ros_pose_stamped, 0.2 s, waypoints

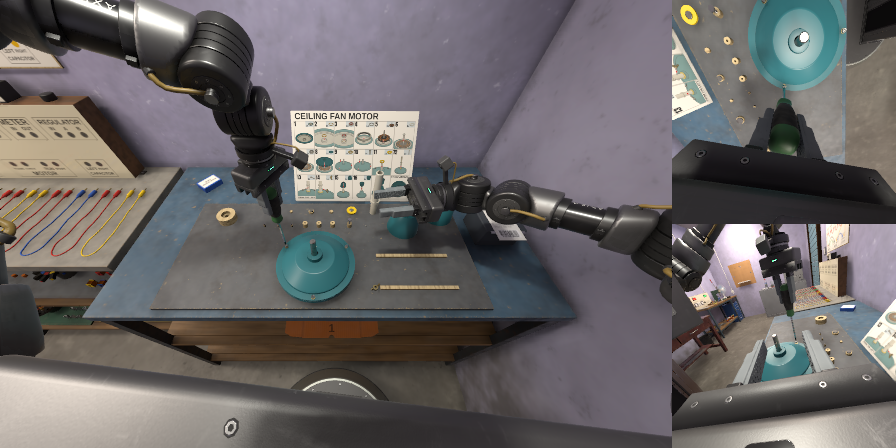R 509 -62 217, -19 98 -6, 98 19 0, 50. L 478 190 220, 0 0 -100, -93 36 0, 29. Base. Head 6 50. Camera 127 7 587, 64 6 -77, 10 -100 0
right_pose: {position: {x: 0.5094, y: -0.0619, z: 0.2174}, orientation: {x: -0.465, y: -0.560, z: -0.437, w: 0.528}}
right_gripper: {position: 0.0505}
left_pose: {position: {x: 0.4784, y: 0.1895, z: 0.2203}, orientation: {x: 0.568, y: -0.823, z: -0.001, w: 0.000}}
left_gripper: {position: 0.0292}
base: {forward: 0.0000, left: 0.0000, turn_left: 0.000}
head: {pan: 0.099, tilt: 0.872}

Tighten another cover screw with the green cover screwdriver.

right_pose: {position: {x: 0.5095, y: -0.0619, z: 0.2172}, orientation: {x: -0.464, y: -0.561, z: -0.437, w: 0.528}}
left_pose: {position: {x: 0.4766, y: 0.1893, z: 0.2201}, orientation: {x: 0.775, y: -0.631, z: -0.001, w: 0.000}}
left_gripper: {position: 0.0000}
base: {forward: -0.0001, left: 0.0000, turn_left: 0.000}
